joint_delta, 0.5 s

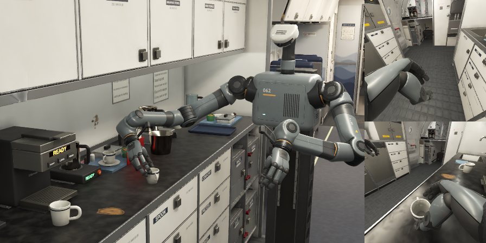R joints 24 53 -1 70 95 -79 -18, 590 -410 61, -19 53 -83, 93 36 1, 71, tips 16 3 123, 28 90 125, 6 91 125, -13 40 67. L joints 33 33 -37 105 12 -77 95, 660 108 114, 29 -41 -87, -82 -57 0, 27, tips 17 -25 123, 25 -68 125, 6 -69 125, -13 -40 67. Torso joints 729. Base. Camera 2135 585 664, -86 -47 -21, -48 88 0

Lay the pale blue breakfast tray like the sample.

R480486497514493519497488t500507500i500496500m500494500r500500500 Lt500500500i500500500m500500500r500500500 B500500500
